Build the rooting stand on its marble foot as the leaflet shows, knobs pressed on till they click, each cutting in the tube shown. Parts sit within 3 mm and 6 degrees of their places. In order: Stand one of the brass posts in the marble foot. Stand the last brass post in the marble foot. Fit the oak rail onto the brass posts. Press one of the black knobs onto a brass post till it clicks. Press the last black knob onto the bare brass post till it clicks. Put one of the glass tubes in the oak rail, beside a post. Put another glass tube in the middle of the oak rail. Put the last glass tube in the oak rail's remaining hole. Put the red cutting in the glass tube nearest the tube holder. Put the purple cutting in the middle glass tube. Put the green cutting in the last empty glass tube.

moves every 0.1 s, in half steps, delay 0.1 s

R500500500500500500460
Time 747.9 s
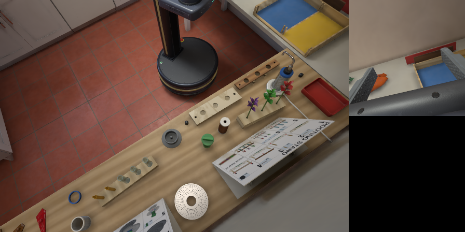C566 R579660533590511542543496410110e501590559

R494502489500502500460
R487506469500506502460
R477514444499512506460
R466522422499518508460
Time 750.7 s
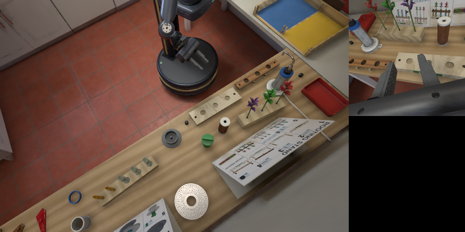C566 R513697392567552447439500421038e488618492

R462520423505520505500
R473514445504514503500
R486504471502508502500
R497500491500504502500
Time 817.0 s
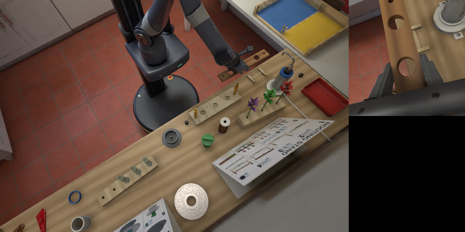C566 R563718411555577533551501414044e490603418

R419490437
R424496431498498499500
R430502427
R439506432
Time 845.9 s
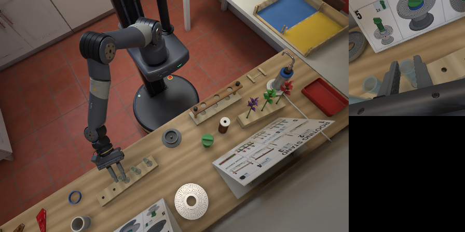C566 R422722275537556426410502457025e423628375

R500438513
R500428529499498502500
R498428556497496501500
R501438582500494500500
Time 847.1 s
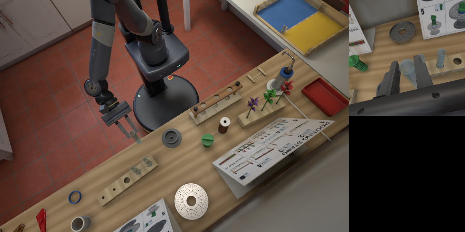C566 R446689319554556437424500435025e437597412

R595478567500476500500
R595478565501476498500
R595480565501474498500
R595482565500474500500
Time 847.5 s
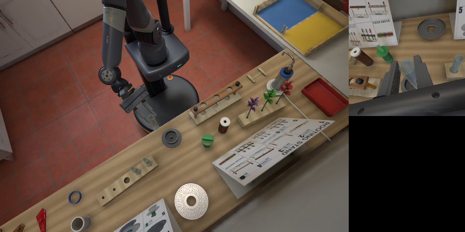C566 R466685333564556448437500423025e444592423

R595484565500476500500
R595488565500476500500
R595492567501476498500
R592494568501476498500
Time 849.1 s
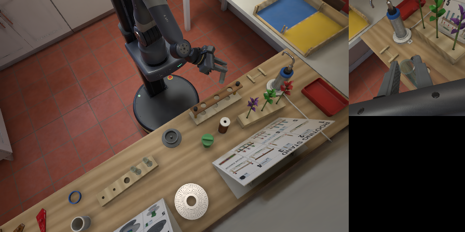C566 R543691393583556502503500400025e460591432

R517506515
hold
hold
hold
hold
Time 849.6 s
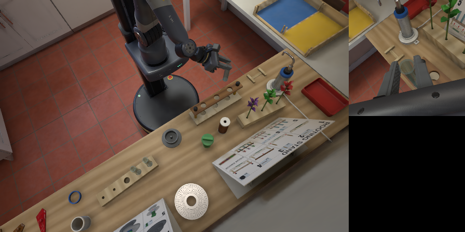C566 R545691395583556504505500400025e461591431

R498500499
R497500496
hold
R496500498
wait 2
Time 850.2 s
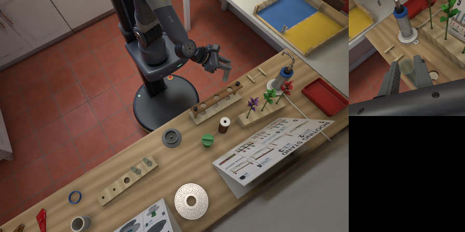C566 R544692395583556504505500400025e462591431

R507500486
R515500469
R520500454
R519502449502500501500
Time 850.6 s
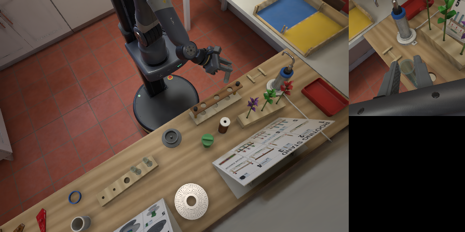C566 R546692392583556504505500400025e463592429

R515510463
R508516477
R502516490
R499520497
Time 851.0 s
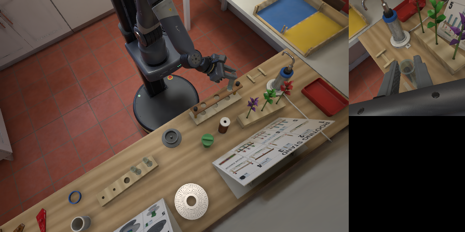C566 R550695383582557505505501400025e469595421

R497532501
R497548501
R499556502
R500560500
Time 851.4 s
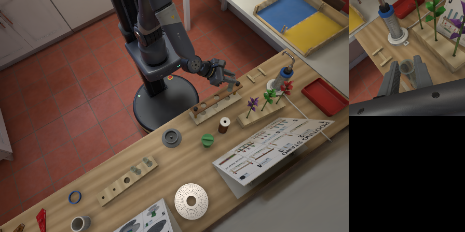C566 R550703383582556505505501400025e474598414

R498560499
R497556501
R497542501
R497528501
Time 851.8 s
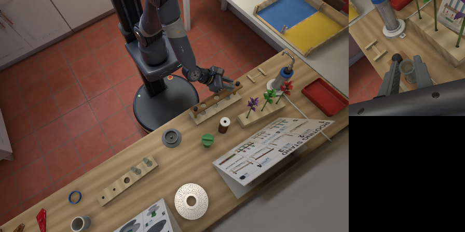C566 R550716383583556504505501400025e482605405

R497518501
R499514502
hold
R498502499
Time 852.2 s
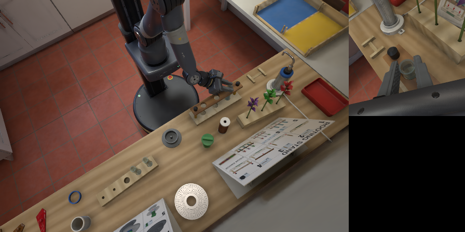C566 R550720383583556504505501400025e484607402

hold
hold
R497498501500500500511
hold
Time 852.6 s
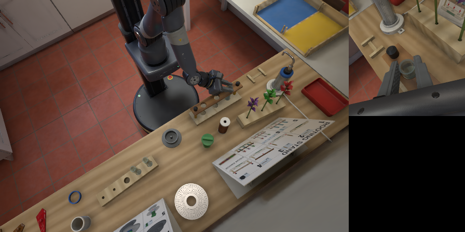C566 R550720383583556504505501400025e484607402

hold
hold
R497496501
R494482499
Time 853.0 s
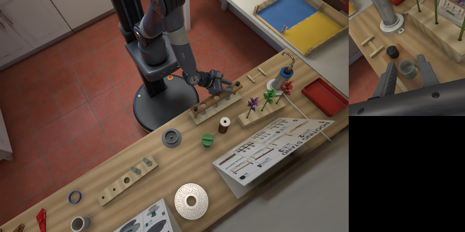C566 R550720383583556504505501400036e483607402

R484464497
R465448486500506500500
R447444471500514500510
R430458452498524499500
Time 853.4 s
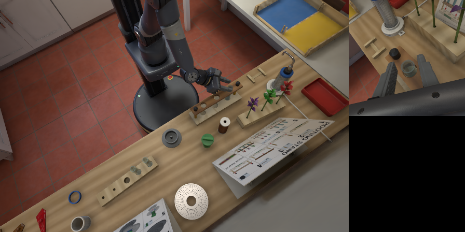C566 R545712381583556502502501400036e474600409

R417480437500530500500
R412492430500530500500
R412496428500530500500
R412498428499528502500
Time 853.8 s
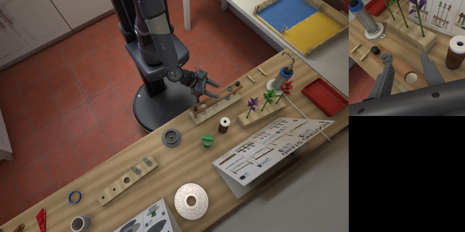C566 R529707369582556486483501401046e466598410

R413500426499528502500
R412502423500526500500
R412504425500526500500
R413506426500524500500
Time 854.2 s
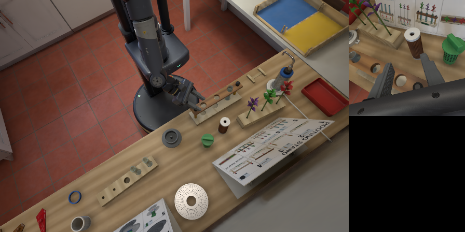C566 R507707350576556468461501408046e455598406

R413506426499524502500
R413506426499524502500
R413506426500524500500
R415506427500522500500
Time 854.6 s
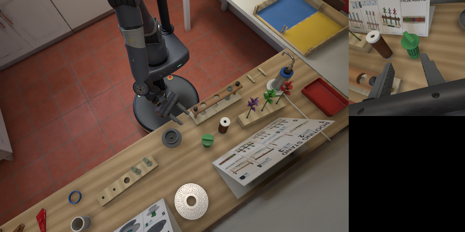C566 R488709334569557455445501416046e448601400

R413506426499524502500
R413506426499524502500
R414506429500524500500
R412506428500524500500
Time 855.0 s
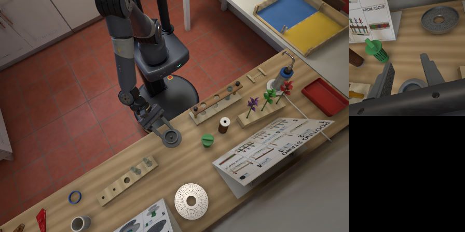C566 R469710318560557444432501427046e440605394

R412504428499524502500
R412504428499526502500
R414504429499528502500
R416502429500528500500
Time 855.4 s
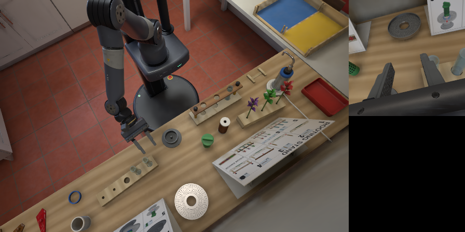C566 R450712302549557434419500441046e434610388

R424500436500524500500
R441500452499520502500
R463500471499514502500
R482498487
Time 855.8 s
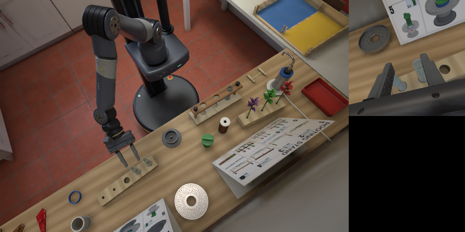C566 R435712289537557427411500455046e430614385

hold
R500498500
hold
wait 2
R503498504
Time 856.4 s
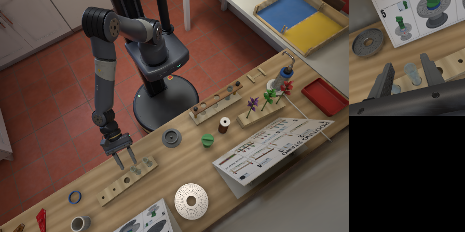C566 R433712288536557426410500457046e430615384

R502498505
hold
hold
hold
R504510497
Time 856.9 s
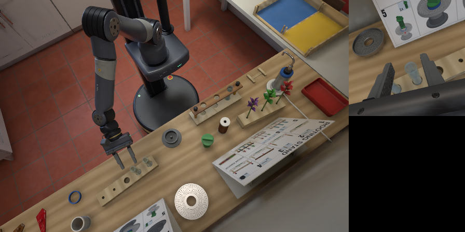C566 R434712288536557426410500457046e430614385

R505524494
R507536490499500497500
R508540488
R507536490
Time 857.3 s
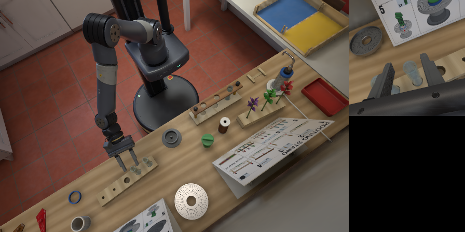C566 R435720286536557426410501457046e430619380

R503526493
R502512496
hold
hold
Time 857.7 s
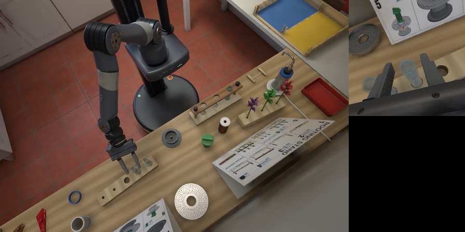C566 R435723285536557426410501457046e429622377

R501498503500500500475
hold
hold
hold
hold
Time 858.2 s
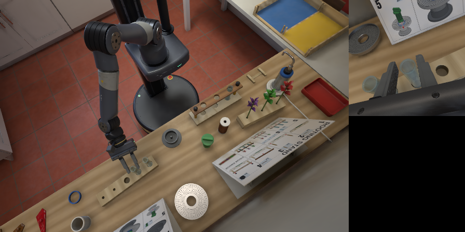C566 R436723285536557426410501457029e429622377

hold
R499496502
R499482502500500500495
R499462502
R500440509
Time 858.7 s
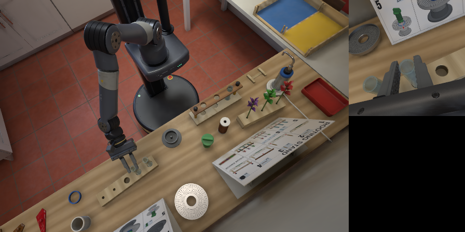C566 R435721285536557426410501457025e430620379

R500428520500502500500
R498426546500506500500
R500428571500510500500
R510434582500512500500
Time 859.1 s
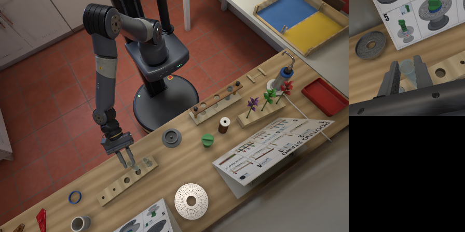C566 R435706292534557425409501460025e433607393

R525440583500512500500
R545450579500510500500
R558458574502510501500
R569464570504508502500
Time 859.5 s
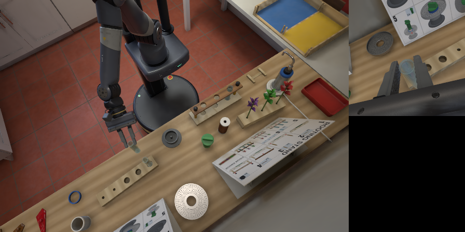C566 R440695307528557422406501467025e440598407

R577470567504508502500
R581474563504508502500
R584478557504508500500
R585482554504506500500
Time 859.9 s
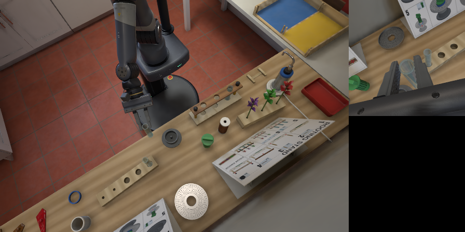C566 R459687323521559422403500474025e450591430

R587484554504506500500
R587486554
R587490554500504500500
R587492554496504500500
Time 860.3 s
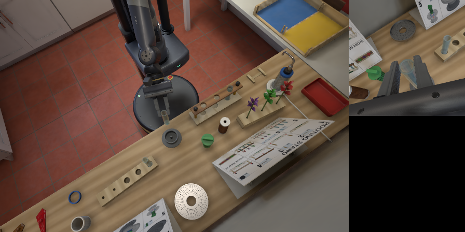C566 R478683336517562423402501479025e451590442

R587494554494504499500
R587494554495502497500
R586498556495502497500
R587500559
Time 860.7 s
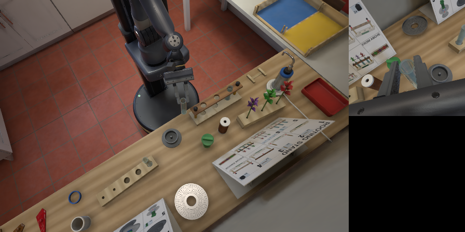C566 R498682348515559420402500482025e451590443

R587502559498500499500
R587506559
R587506559499500497500
R585508560
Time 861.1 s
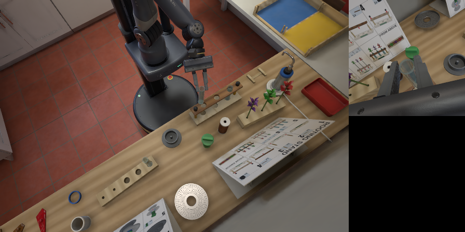C566 R517683361514557419402500483025e458590440

R583510559
R581510558
R575510553500498500500
R556508540
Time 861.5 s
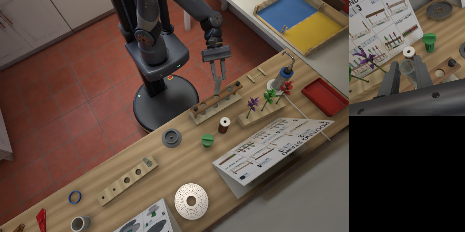C566 R536685375514557419402500483025e471592439

R536504526
R515502511
hold
R498498499
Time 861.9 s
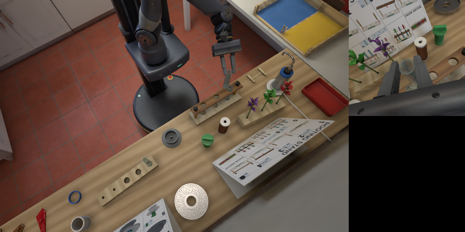C566 R543686380515557419402500482025e475593439

hold
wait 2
R496498498
R495498496
hold
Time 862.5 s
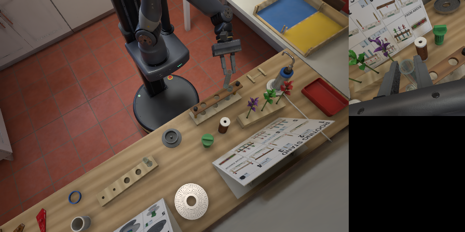C566 R542686379515557419402500482025e474593439

R496500498
hold
hold
R485506489502500501500
R473516478
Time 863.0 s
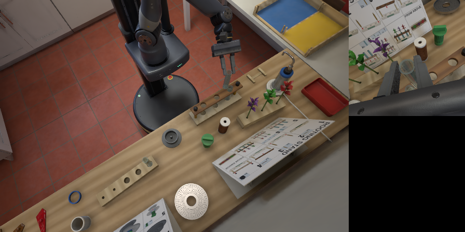C566 R542687379515557419402500482025e474593439

R463522471503500499500
R457526469503500499500
R464526474503500499500
R475526482503500499500
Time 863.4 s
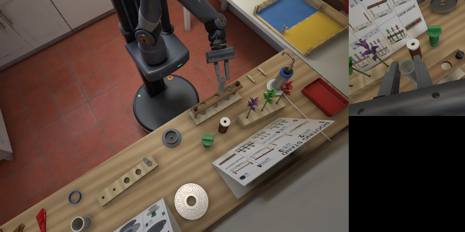C566 R534692373515558420402501482025e473593436

R486522491
R495522497
R498530499
R500544500
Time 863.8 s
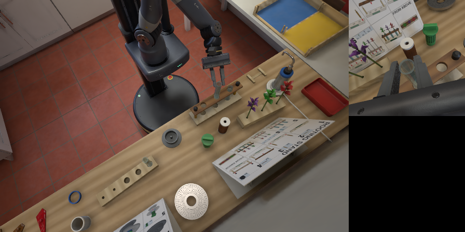C566 R532697371515559421402501482025e477594434

R500554500
R498560499
R497562501
R497560501
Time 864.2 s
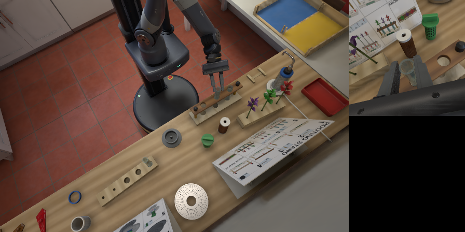C566 R532710371515559421402501482025e489600430

R497546501
R498530499
R498520499
R497516501
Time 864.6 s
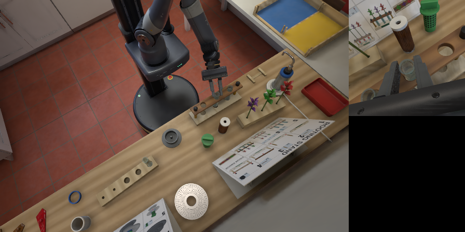C566 R532719371515559421402501482025e497605427

R497510501
R497504501502500501500
hold
hold
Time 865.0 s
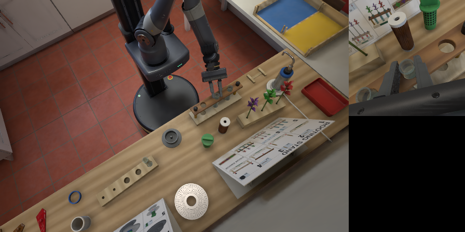C566 R532721371515559421402501482025e498606426

R498500499500500500511
hold
hold
hold
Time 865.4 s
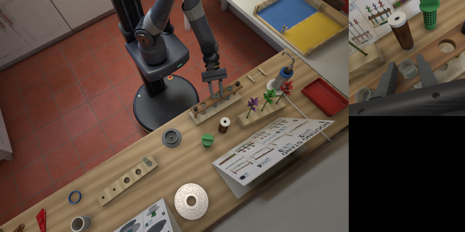C566 R532721371515559421402501482036e499606426

R497496501
R497482505
R494466508
R478450501500504500500
